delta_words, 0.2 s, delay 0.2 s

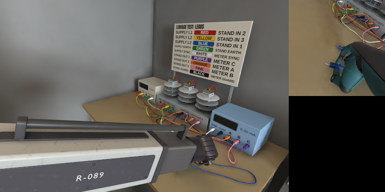R 125 534 521, -37 93 1, 18 6 98, 0, tips 16 37 104, 22 58 102, 7 32 72, -8 28 66, -17 31 57. Base. Camera 557, 0 38 92, 100 -1 0

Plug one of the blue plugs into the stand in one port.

R right 8 up 33 away 18 cw 21t504513492i499491496m500500499r500501497l500500499 B500500500
